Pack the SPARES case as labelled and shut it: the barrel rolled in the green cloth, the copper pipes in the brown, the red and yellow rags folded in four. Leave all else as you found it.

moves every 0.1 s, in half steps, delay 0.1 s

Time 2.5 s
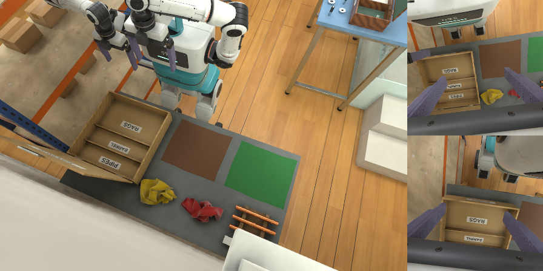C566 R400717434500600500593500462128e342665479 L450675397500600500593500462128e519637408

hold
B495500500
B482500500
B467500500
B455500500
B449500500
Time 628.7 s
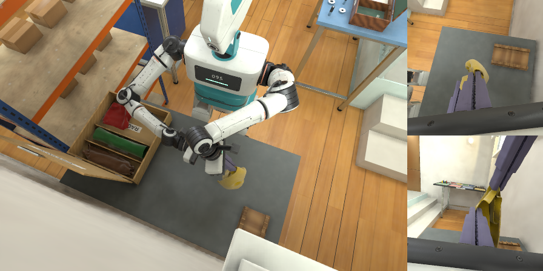C566 R519727320592503461461500408002e406736400 L520713309543590497494499400003e555659350

R499516508
R500516510
R499516513 L500496497
R499516513
R500518514 L499494496497500500507
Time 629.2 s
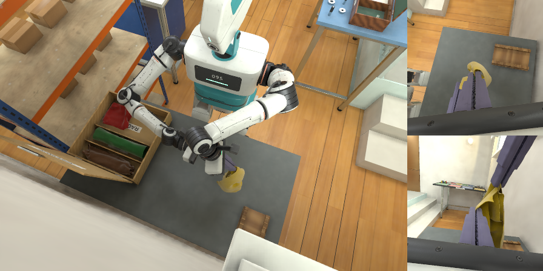C566 R519730321592502460460500408002e405737401 L520713310543590497494500400003e555659350

R500520514
R500522514 L501492494497500500507
R497508507 L500498500500500500507
R497508507
R496510505
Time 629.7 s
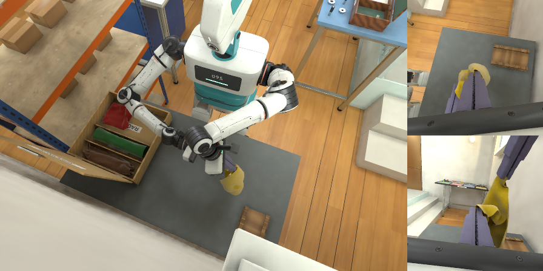C566 R518733324592503462462500408002e404739403 L520712309543590497494499400002e555659350

R496510505
R498508504
R499508506
R497508507
R498506504
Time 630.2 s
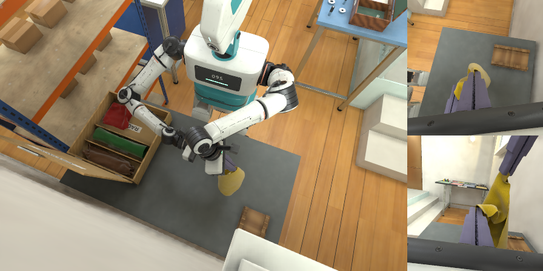C566 R518736325592503462462500408002e404741405 L520713309543590497494499400002e555659350

hold
hold
hold
hold
hold
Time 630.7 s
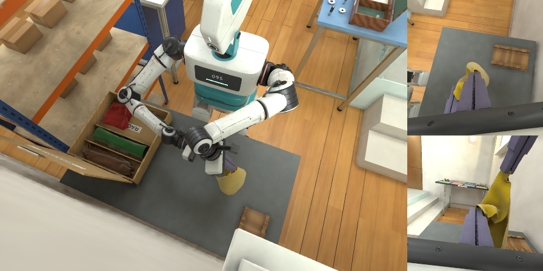C566 R518736326592503462462500408002e404742406 L520713309543590497494499400002e555659350

hold
hold
hold
hold
hold
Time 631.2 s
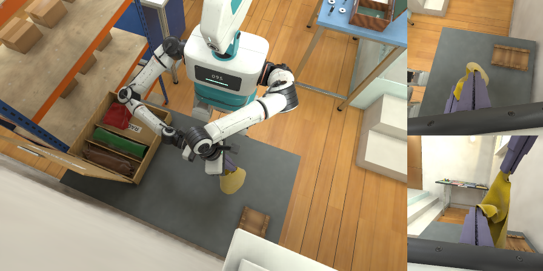C566 R518736326592503462462500408002e404742406 L520713309543590497494499400002e555659350

hold
hold
hold
hold
hold
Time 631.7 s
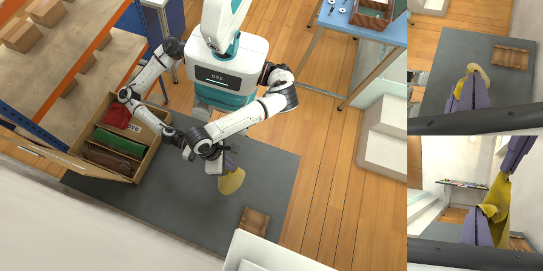C566 R518736326592503462462500408002e404742406 L520713309543590497494499400002e555659350

hold
hold
hold
hold
hold
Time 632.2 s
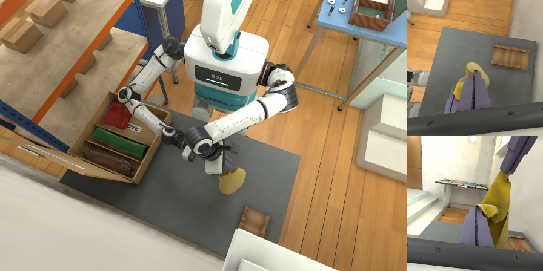C566 R518736326592503462462500408002e404742406 L520713309543590497494499400002e555659350

hold
hold
hold
hold
hold
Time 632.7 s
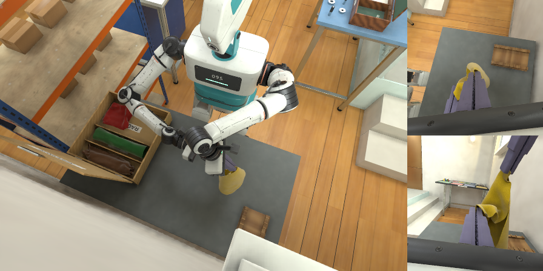C566 R518736326592503462462500408002e404742406 L520713309543590497494499400002e555659350

hold
hold
hold
hold
hold
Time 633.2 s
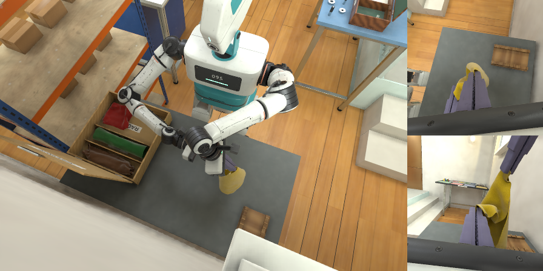C566 R518736326592503462462500408002e404742406 L520713309543590497494499400002e555659350

hold
hold
hold
hold
hold
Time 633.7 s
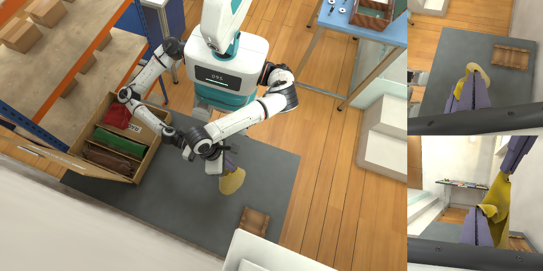C566 R518736326592503462462500408002e404742406 L520713309543590497494499400002e555659350

hold
hold
hold
hold
L500500500500500500490
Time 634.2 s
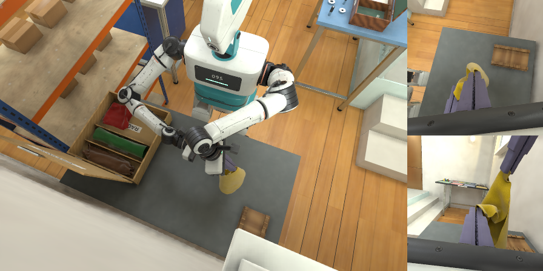C566 R518736326592503462462500408002e404742406 L520713309543590497494499400002e555659350

hold
hold
hold
hold
hold
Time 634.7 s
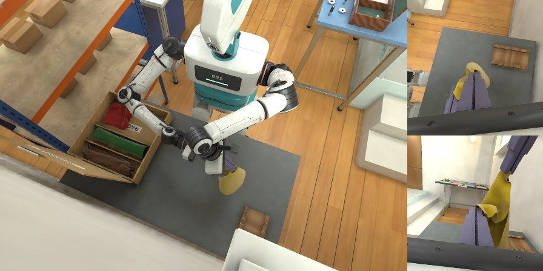C566 R518736326592503462462500408002e404742406 L520713309543590497494499400002e555659350

hold
R494516502502500503500
R489532505502500506500
R487540506502500506500
R487540506503500508500
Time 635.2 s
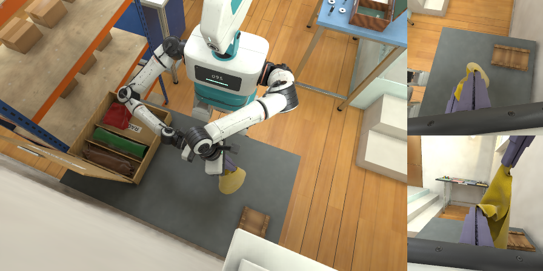C566 R516741326592506462462500408002e403742407 L520713309543590497494499400002e555659350

R487540506503500508500
R487538506503500508500
R487538506503500508500
R487538506503500508500
R486538508503500508500
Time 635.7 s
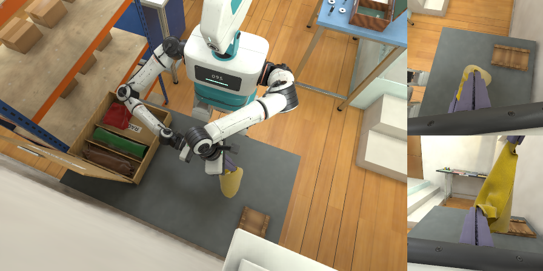C566 R513752328592514462462500408002e401743410 L520713309543590497494499400002e555659350

R487536506502500506500
R492522503
R497508500501500502500
hold
R500500500
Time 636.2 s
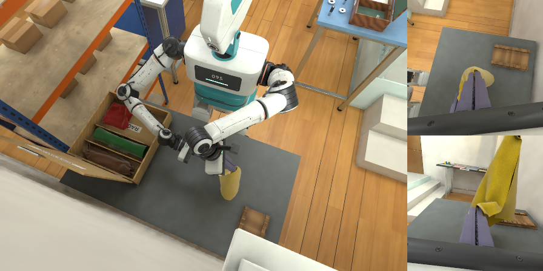C566 R510758329591518462462500408002e400744412 L520713309543590497494499400002e555659350

hold
R500500500500500500528
hold
R501498502
hold
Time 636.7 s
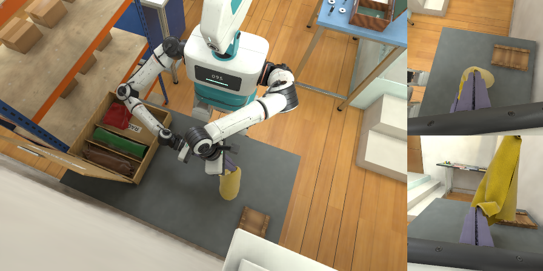C566 R510758329591518462462500408002e400743412 L520713309543590497494499400002e555659350

R500500500
hold
R494502502
R476506507
R461510511
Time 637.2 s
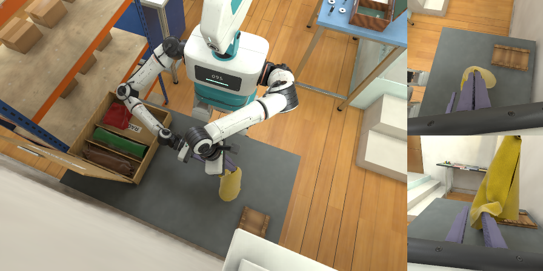C566 R509758330591518462462500408030e400743412 L520713309543590497494499400002e555659350

R456510511
R458510503
R464508484
R471504466
R476504463
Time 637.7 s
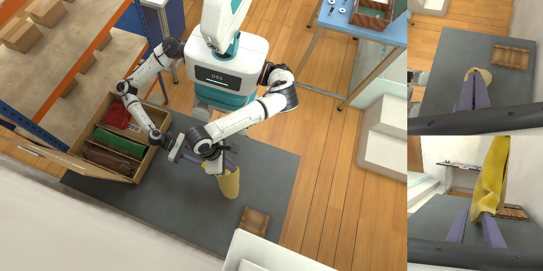C566 R498760329591518462462500408030e398745419 L520713309543590497494499400002e555659350

R473504462e509498481
R473504462e509498481
R477502467e508500484
R487500482e504500492
Re500498497
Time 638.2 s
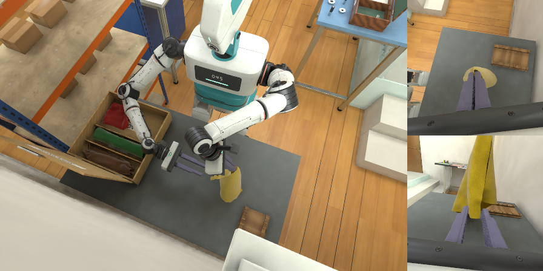C566 R492761320591517463462500408030e400746414 L520713309543590497494499400002e555659350

hold
hold
hold
hold
hold
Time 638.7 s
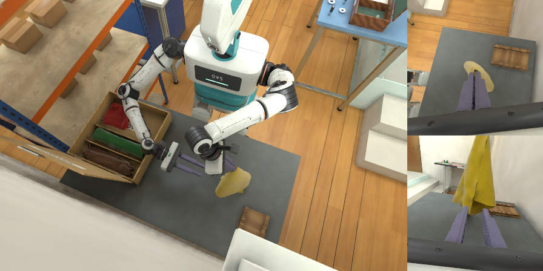C566 R492761320591518462462500408030e400746414 L520713309543590497494499400002e555659350

hold
hold
hold
hold
hold
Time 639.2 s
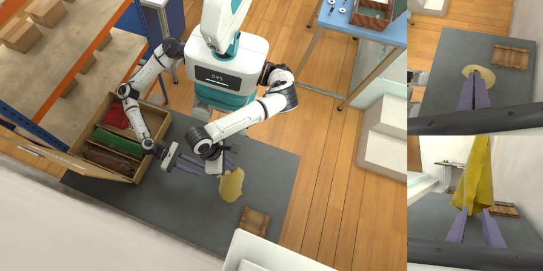C566 R492761320591518462462500408030e400746414 L520713309543590497494499400002e555659350

hold
hold
hold
hold
hold
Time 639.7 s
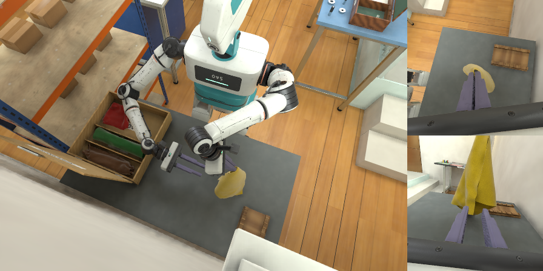C566 R492761320591518462462500408030e400746414 L520713309543590497494499400002e555659350

hold
hold
hold
hold
hold
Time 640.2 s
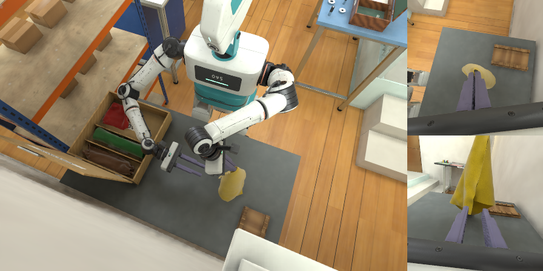C566 R492761320591518462462500408030e400746414 L520713309543590497494499400002e555659350

hold
hold
hold
hold
hold
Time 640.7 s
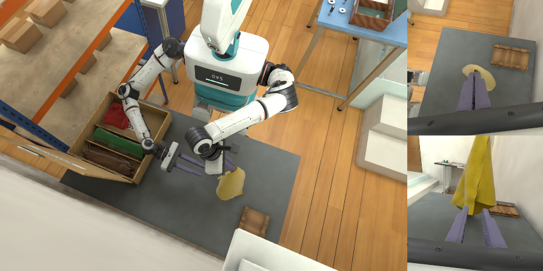C566 R492761320591518462462500408030e400746414 L520713309543590497494499400002e555659350

hold
hold
hold
hold
hold
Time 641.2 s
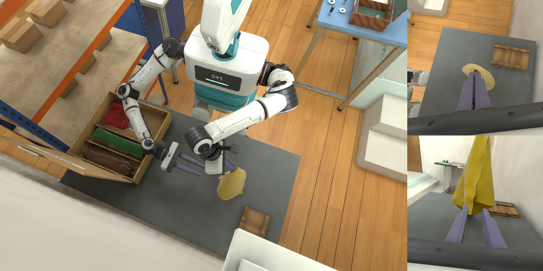C566 R492761320591518462462500408030e400746414 L520713309543590497494499400002e555659350

hold
hold
hold
hold
hold
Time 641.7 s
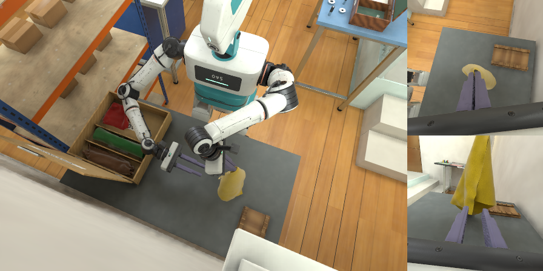C566 R492761320591518462462500408030e400746414 L520713309543590497494499400002e555659350

hold
hold
hold
hold
hold
hold
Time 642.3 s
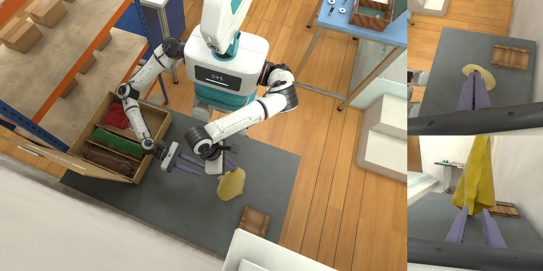C566 R492761320591518462462500408030e400746414 L520713309543590497494499400002e555659350

hold
hold
hold
hold
R504504502 L500496500500514497500
R507508507 L500492500502530496500
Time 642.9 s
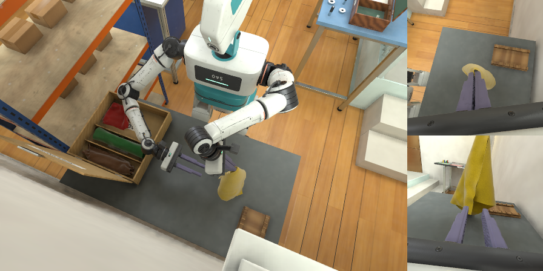C566 R492761320591518462462500408030e400746414 L520713309544590496493499400002e555659350

R510508510 L500490500502534496500
R507506510 L502490499502534496500
R506506508 L502492499505534497500e513486511
R509508509 L500492500505534497500
R510508510 L500490500502534496500
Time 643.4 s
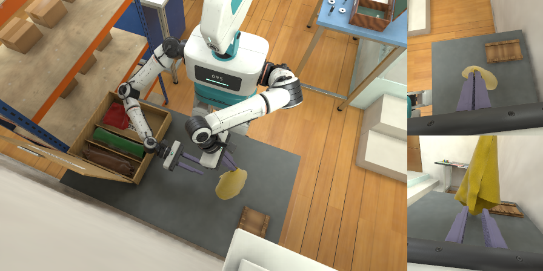C566 R494763322591518462462500408030e400747415 L520710309544589485462503408002e557656352

R509508509 L500490500502534496500
R509508509 L500492500504534495500
R509508509 L500492500504534495500
R509506509 L500492500505534497500
R509506509 L500490500505534497500
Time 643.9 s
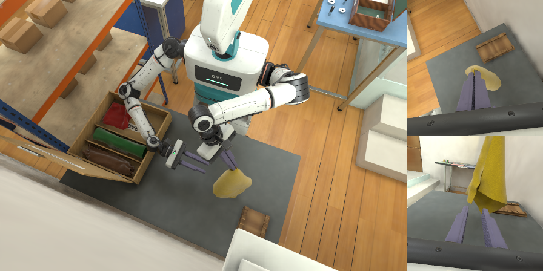C566 R496765324591518462462500408030e400748416 L520708309541587473434508425002e562654354

R509508509 L500492500502534496500
R507508510 L498492501502534496500
R507508510 L498492501504534495500
R509508509499500498500 L498492501504530495500
L499496498503518498500
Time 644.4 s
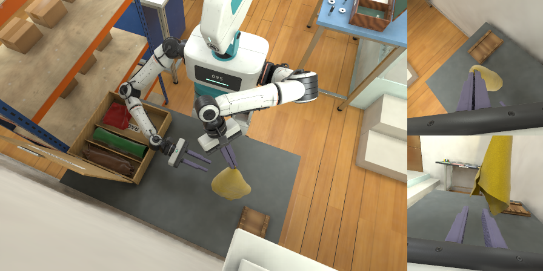C566 R499768327591518462462500408030e400749418 L520705309534587464414513450002e568652354

hold
L500500500
hold
hold
hold
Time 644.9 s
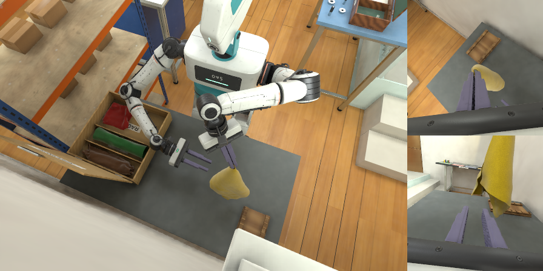C566 R499768327591517462462500408030e401750418 L520705309533587463412514455002e570652354

hold
hold
hold
hold
hold
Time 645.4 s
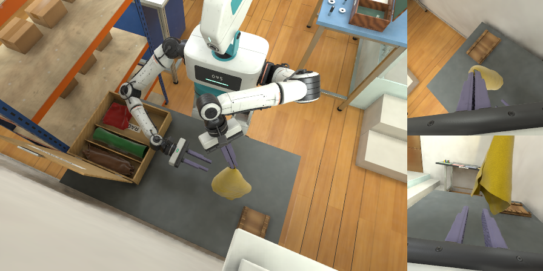C566 R499768327591517462462500408030e401750418 L520705309533587463412514455002e570652354

hold
hold
hold
hold
hold
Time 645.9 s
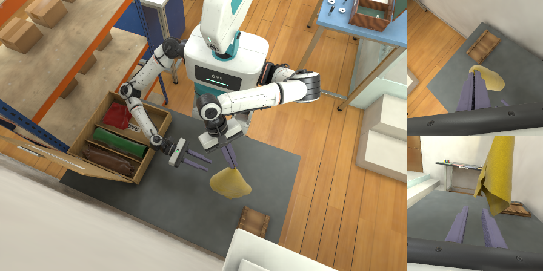C566 R499768327591517462462500408030e401750418 L520705309533587463412514455002e570652354

hold
hold
hold
hold
hold
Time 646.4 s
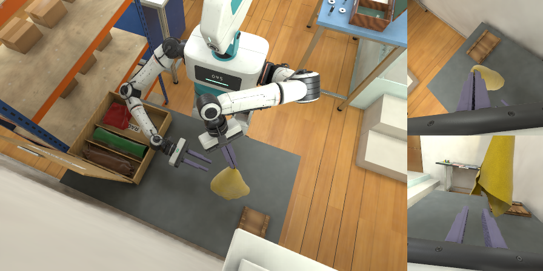C566 R499768327591517462462500408030e401750418 L520705309533587463412514455002e570652354

hold
hold
hold
hold
hold
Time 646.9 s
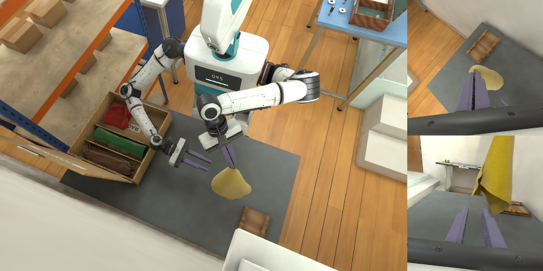C566 R499768327591517462462500408030e401750418 L520705309533587463412514455002e570652354

hold
hold
hold
hold
hold
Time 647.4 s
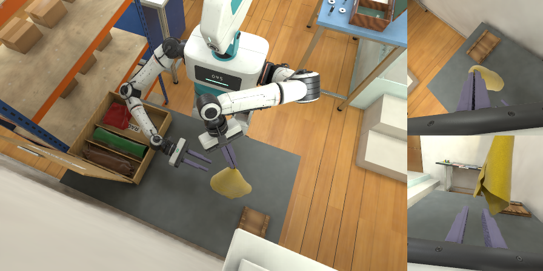C566 R499768327591517462462500408030e401750418 L520705309533587463412514455002e570652354

hold
hold
hold
hold
hold
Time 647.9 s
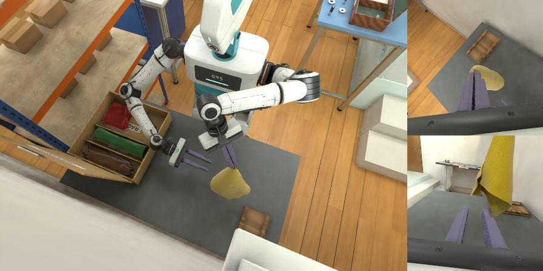C566 R499768327591517462462500408030e401750418 L520705309533587463412514455002e570652354

hold
hold
R509490499
R520480498
R525476497
R522476497501500502500
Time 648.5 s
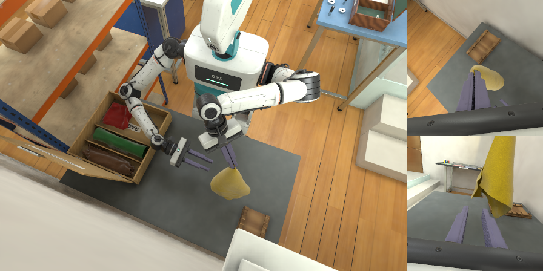C566 R501766327591517462462500408030e401749417 L520705309533587463412514455002e570652354

R522476497
R520478498
R513488498
R504496499
hold
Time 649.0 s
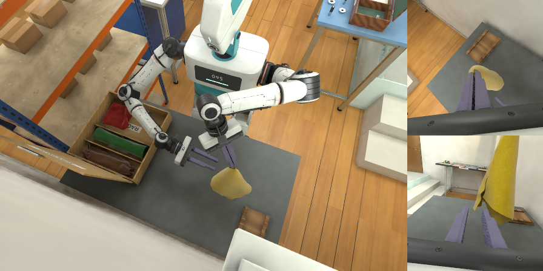C566 R507760326591518462462500408030e401746412 L520705309533587463412514455002e570652354

hold
hold
hold
hold
hold
hold
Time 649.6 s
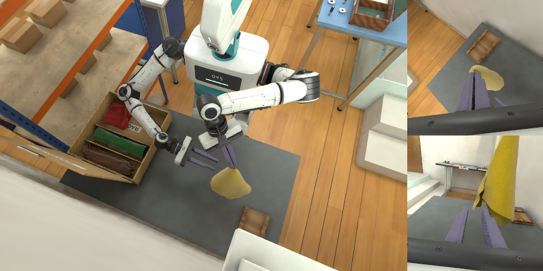C566 R507760326591518462462500408030e401746412 L520705309533587463412514455002e570652354

hold
hold
hold
hold
hold
R509504496
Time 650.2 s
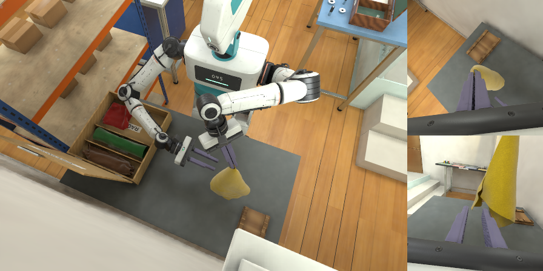C566 R507760326591518462462500408030e401746412 L520705309533587463412514455002e570652354

R517506493
R520508491
R519508489
R520510491
R519508492
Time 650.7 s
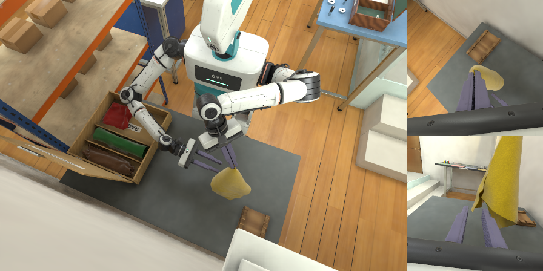C566 R511762324591518462462500408030e404747409 L520705309533587463412514455002e570652354

R513506494
hold
R500500500
hold
hold
R509502496
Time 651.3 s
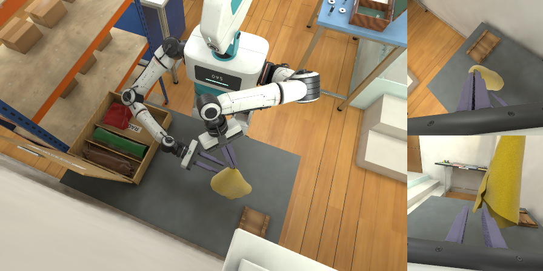C566 R513763323591518462462500408030e406748408 L520705309533587463412514455002e570652354

R520504493
R524504493
R521506492497500500500
R523506491
R523506491500500500500
